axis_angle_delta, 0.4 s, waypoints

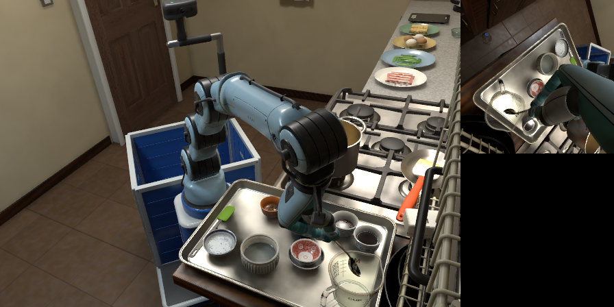R 936 127 169, 8 63 -77, -56 -61 -56, 0, tips 19 47 148, 20 61 149, 8 53 74, -12 51 67, -26 49 61. Camera 1376 -153 719, -80 19 -57, 28 96 -8

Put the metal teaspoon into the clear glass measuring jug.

position: 0.4 0.4 -5.0; rotation: 0.81 -0.42 0.41 0.4; thumb: 0.5 2.6 -1.1; index: 0.4 -2.8 -1.3; middle: 0.0 0.0 0.0; ring: 0.0 0.0 0.0; little: 0.1 0.0 0.0
